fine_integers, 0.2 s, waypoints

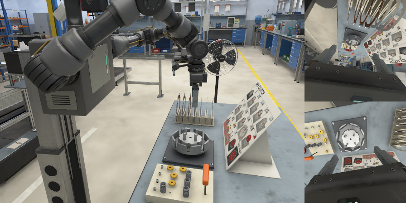R 527 23 246, 0 0 -100, 0 100 0, 110. L 481 327 288, 9 -68 -73, 100 4 8, 110. Base. Camera 493 -869 575, -15 92 -36, 99 15 -2
52678,2324,24640,4,-31406,21,11000,48140,32667,28765,17495,17652,-6013,11000,0,0,0

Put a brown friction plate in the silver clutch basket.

52631,2271,24652,6,-31416,9,11000,47134,30245,28269,19517,18215,-5371,11000,-2,1,-4
